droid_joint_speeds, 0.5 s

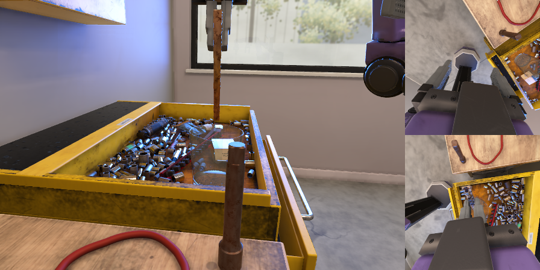R joints 165 0 -23 85 50 -93 -51, 518 -342 327, 18 23 -96, 78 -62 0, 11. L joints 142 -14 39 42 28 -123 79, 526 -27 351, 0 0 -100, 0 -100 0, 94. Torso joints 719. Camera 795 33 307, -53 -80 -30, -84 55 2

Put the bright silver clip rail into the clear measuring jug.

[-0.07, 0.01, -0.05, 0.34, -0.08, 0.45, -0.39, 1.00, 0.00, 0.00, 0.00, 0.00, 0.00, 0.00, 0.00, 0.00, 0.001]
